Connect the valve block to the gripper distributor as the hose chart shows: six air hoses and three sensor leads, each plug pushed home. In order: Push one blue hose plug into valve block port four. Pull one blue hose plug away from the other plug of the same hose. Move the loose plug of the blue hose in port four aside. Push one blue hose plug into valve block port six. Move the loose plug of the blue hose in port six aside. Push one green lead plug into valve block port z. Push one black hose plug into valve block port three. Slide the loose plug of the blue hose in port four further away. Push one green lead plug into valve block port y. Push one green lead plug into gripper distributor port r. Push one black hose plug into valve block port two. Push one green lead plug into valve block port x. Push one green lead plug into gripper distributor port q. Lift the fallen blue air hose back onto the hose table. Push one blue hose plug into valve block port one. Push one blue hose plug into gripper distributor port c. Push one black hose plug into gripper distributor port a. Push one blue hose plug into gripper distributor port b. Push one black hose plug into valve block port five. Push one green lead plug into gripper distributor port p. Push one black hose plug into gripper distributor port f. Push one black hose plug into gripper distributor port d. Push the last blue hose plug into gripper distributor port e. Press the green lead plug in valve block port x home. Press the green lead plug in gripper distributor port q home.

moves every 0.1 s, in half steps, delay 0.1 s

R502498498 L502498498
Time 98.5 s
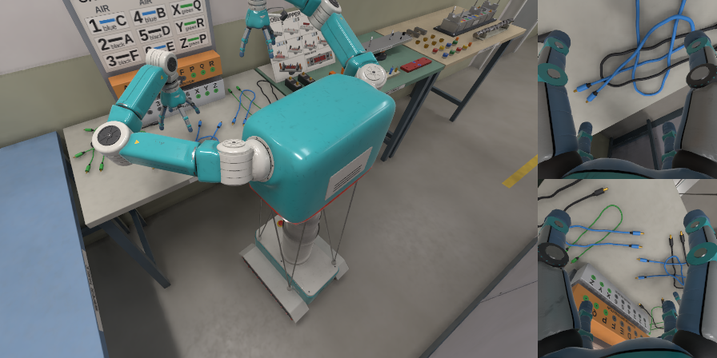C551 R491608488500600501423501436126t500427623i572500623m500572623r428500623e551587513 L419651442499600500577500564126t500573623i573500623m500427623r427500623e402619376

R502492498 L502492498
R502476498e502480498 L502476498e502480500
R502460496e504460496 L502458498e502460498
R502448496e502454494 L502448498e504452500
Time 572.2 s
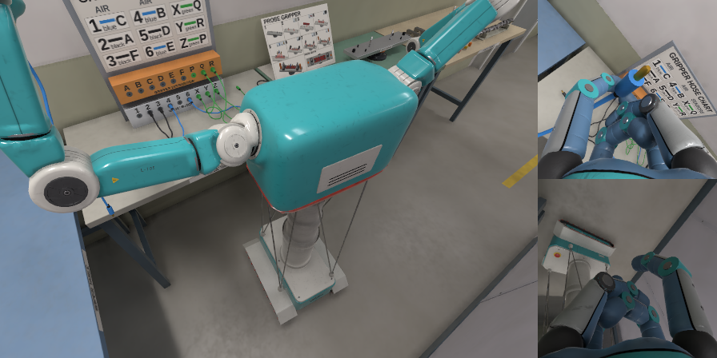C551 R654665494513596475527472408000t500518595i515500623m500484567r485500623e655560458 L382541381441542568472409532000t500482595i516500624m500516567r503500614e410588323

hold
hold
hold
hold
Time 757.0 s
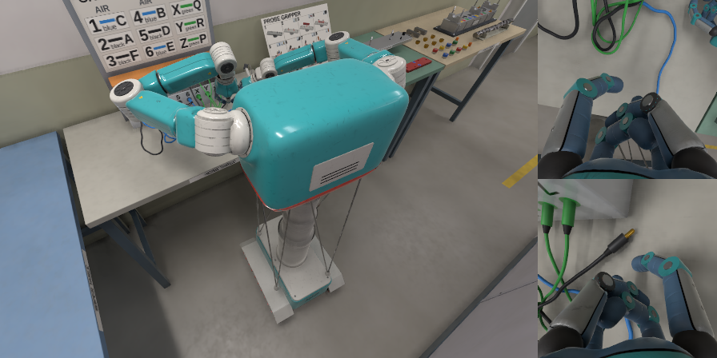C551 R464679520431571514570570486000t500518595i515500623m500484567r485500623e570615508 L462644462493593537483463591000t500482595i515500623m500516567r485500623e402612414

hold
R490498501
R478500502498500498500
R464500503498498494500
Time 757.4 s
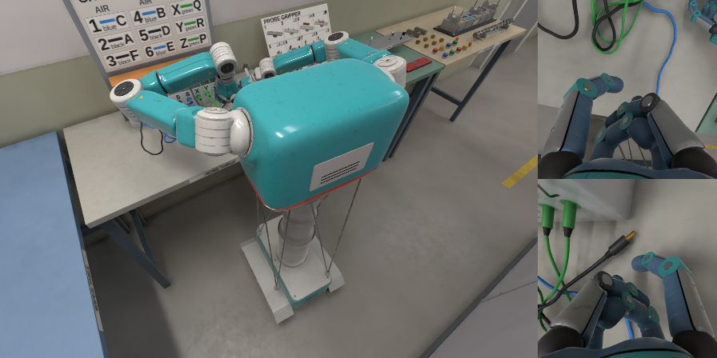C551 R462679520431571514570570486000t500518595i515500623m500484566r485500623e569615508 L462644462493593537483463591000t500482595i515500623m500516567r485500623e402612414

R456498505497498492500
R452498506499498492500
R454502506500496494500
R464506503498498496500
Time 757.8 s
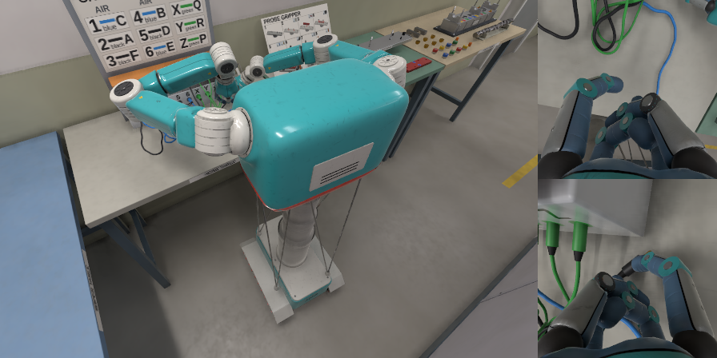C551 R452680521435575511574566487000t500518595i515500623m500484567r485500623e555617501 L462644462493593537483463591000t500482595i515500623m500516567r485500623e402612414

R476512502
R488516501500500498500
R496518500
R506514498502506500500
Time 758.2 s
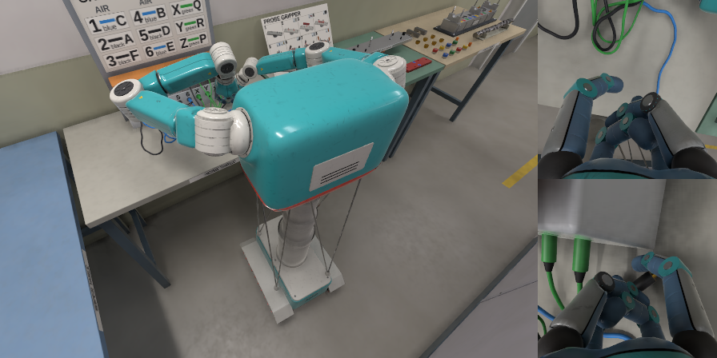C551 R448684522437577510575564486000t500518595i515500623m500484567r485500623e550620498 L462644462493593537483463591000t500482595i515500623m500516567r485500623e402612414

R518508495502512500500
R528502494500516500500
R532500494500518500500
R531500492500518500500e521476518
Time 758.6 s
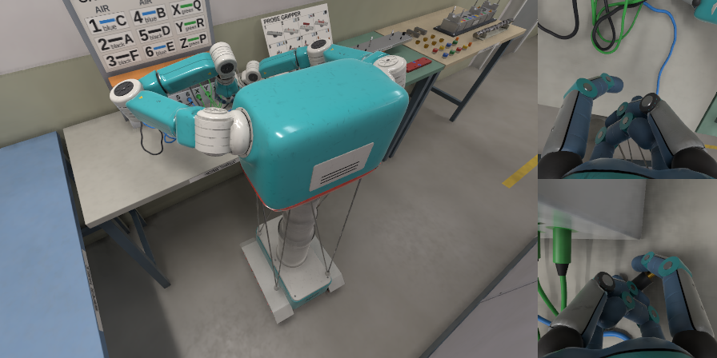C551 R452686521438576517574564479000t500518595i515500623m500484567r485500623e552619500 L462644462493593537483463591000t500482595i515500623m500516567r485500623e402612414

R531500490500520500500i500500501e517476515
R531502490500522498500i499500501r499500501e517488511
R531500490500522498500i500500502
R525490492498518498500
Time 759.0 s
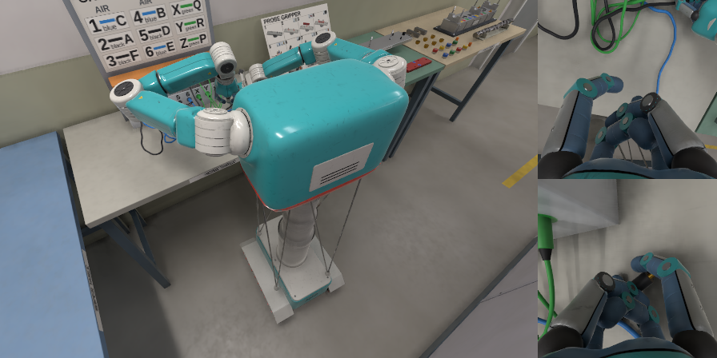C551 R460686519441576527569565467000t500518595i514500623m500484567r485500623e558614504 L462644462493593537483463591000t500482595i515500623m500516567r485500623e402612414

R518478495498514496500i502500501r499500501
R516464495498512494500
R521460492498512494500i500500499r501500499
R537466485498514494500r501500499
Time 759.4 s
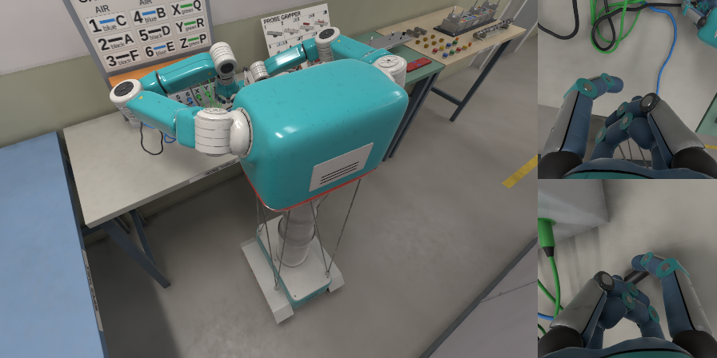C551 R463681519446578531568562460000t500518595i515500624m500484566r484500624e559611505 L462644462493593537483463591000t500482595i515500623m500516567r485500623e402612414

R551472482498518496500
R547480482498516496500
R533486485498512498500
R515492493498506498500
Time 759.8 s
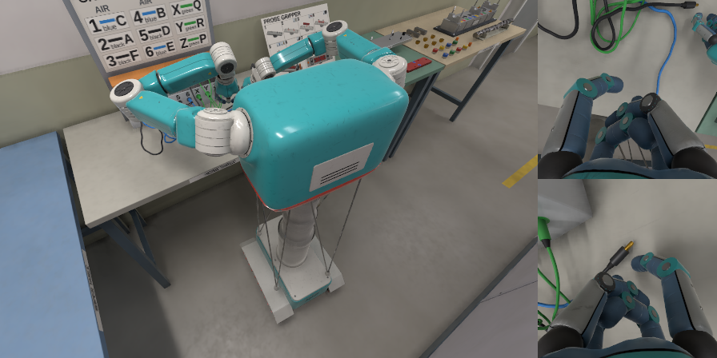C551 R473676516452580535564559451000t500518595i515500623m500484567r485500623e565606508 L462644462493593537483463591000t500482595i515500623m500516567r485500623e402612414

R506496498
hold
hold
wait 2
R502498500 L500496498 B500500502
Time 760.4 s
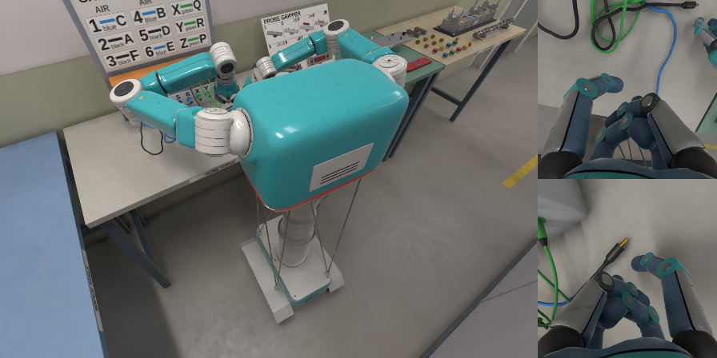C551 R474676515453581536564559450000t500518595i515500623m500484566r485500623e567606508 L462644462493593537483463591000t500482595i515500623m500516567r485500623e402612414

R504498500 B500500503
R504496500500502500500 L498498496500498500500 B500500506
R504496500 L498498494 B500500508
R506496500 L497496492 B500500509
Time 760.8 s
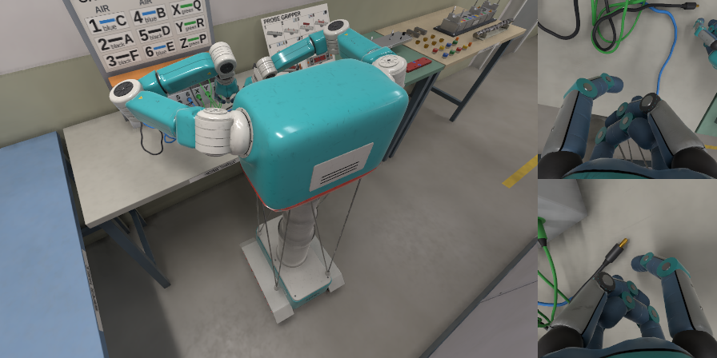C551 R474676516454581535564558450000t500518595i515500623m500484567r485500623e566606509 L461644461493593536482463591000t500482595i515500623m500516567r485500623e402612412

R508496499502502500500 L497496492 B500501510
R510498503 L498498494500498500500 B500501511
R514498505500504500500 L498498494 B500502511
R516498505 L498498496 B500502512
